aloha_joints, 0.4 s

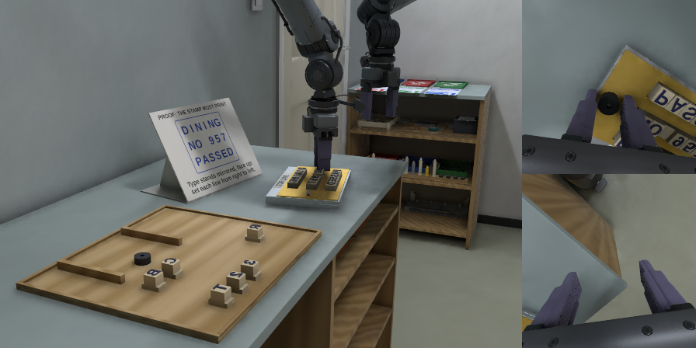R joints 31 70 -70 127 -69 -35 -8, 249 -309 113, 0 0 -100, -59 -81 0, 74. L joints 75 -6 -129 87 -52 -14 -145, 312 -36 36, 0 0 -100, -52 86 0, 32. Torso joints 579. Base. Camera -101 1183 382, 41 -87 -28, -91 -42 -1
[1.303, -0.103, -2.243, 1.527, -0.916, -0.237, -2.530, 0.34, 0.549, 1.226, -1.228, 2.215, -1.201, -0.619, -0.136, 0.79, 0.579, 0.000, 0.000, 0.000]

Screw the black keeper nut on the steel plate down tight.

[1.203, -0.035, -2.104, 1.503, -1.026, -0.334, -1.972, 0.34, 0.549, 1.227, -1.228, 2.215, -1.201, -0.618, -0.137, 0.79, 0.579, 0.000, 0.000, 0.000]
